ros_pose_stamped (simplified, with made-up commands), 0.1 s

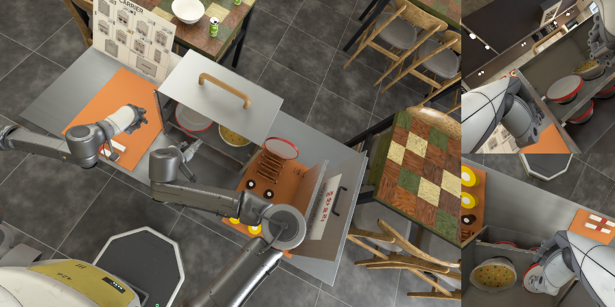R 616 -23 285, 92 -20 -34, -26 35 -90, 29, tips 15 28 134, 26 73 135, 7 73 135, -11 44 71. L 608 196 250, 48 -11 -87, -85 18 -50, 0, tips 22 -47 87, 19 -50 134, 7 -47 80, -11 -44 72. Base. Camera 334 -156 1077, 37 1 -93, 45 -87 17
right_pose: {position: {x: 0.6158, y: -0.0225, z: 0.2851}, orientation: {x: -0.416, y: 0.705, z: -0.389, w: 0.424}}
right_gripper: {position: 0.0285}
right_thumb: {thumb_x: 0.0149, thumb_y: 0.0282, thumb_z: 0.1336}
right_index: {index_x: 0.0255, index_y: 0.0727, index_z: 0.1355}
right_middle: {middle_x: 0.0069, middle_y: 0.0731, middle_z: 0.1353}
right_ring: {ring_x: -0.0108, ring_y: 0.0436, ring_z: 0.0710}
left_pose: {position: {x: 0.6082, y: 0.1959, z: 0.2505}, orientation: {x: -0.608, y: 0.752, z: -0.202, w: 0.158}}
left_gripper: {position: 0.0000}
left_thumb: {thumb_x: 0.0224, thumb_y: -0.0473, thumb_z: 0.0870}
left_index: {index_x: 0.0188, index_y: -0.0504, index_z: 0.1341}
left_middle: {middle_x: 0.0065, middle_y: -0.0469, middle_z: 0.0802}
left_ring: {ring_x: -0.0107, ring_y: -0.0439, ring_z: 0.0719}
base: {forward: 0.0000, left: 0.0000, turn_left: 0.000}

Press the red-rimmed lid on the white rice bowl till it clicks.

right_pose: {position: {x: 0.6277, y: -0.0627, z: 0.3201}, orientation: {x: -0.309, y: 0.773, z: -0.375, w: 0.408}}
right_gripper: {position: 0.0289}
right_thumb: {thumb_x: 0.0146, thumb_y: 0.0282, thumb_z: 0.1336}
right_index: {index_x: 0.0255, index_y: 0.0724, index_z: 0.1354}
right_middle: {middle_x: 0.0069, middle_y: 0.0724, middle_z: 0.1350}
right_ring: {ring_x: -0.0108, ring_y: 0.0435, ring_z: 0.0705}
left_pose: {position: {x: 0.6203, y: 0.1532, z: 0.2496}, orientation: {x: -0.639, y: 0.724, z: -0.194, w: 0.171}}
left_thumb: {thumb_x: 0.0225, thumb_y: -0.0481, thumb_z: 0.0870}
left_index: {index_x: 0.0187, index_y: -0.0522, index_z: 0.1349}
left_ring: {ring_x: -0.0108, ring_y: -0.0435, ring_z: 0.0719}
base: {forward: -0.0002, left: 0.0001, turn_left: 0.000}
